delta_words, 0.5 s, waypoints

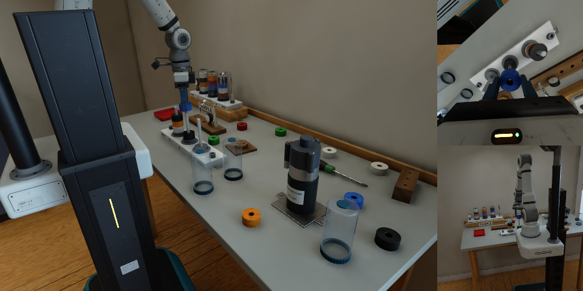R -140 289 957, -1 100 0, -6 0 100, 45. Base. Camera 465, -3 44 90, 100 6 0

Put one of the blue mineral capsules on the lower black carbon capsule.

R right 2 down 28 close 5 B500500500
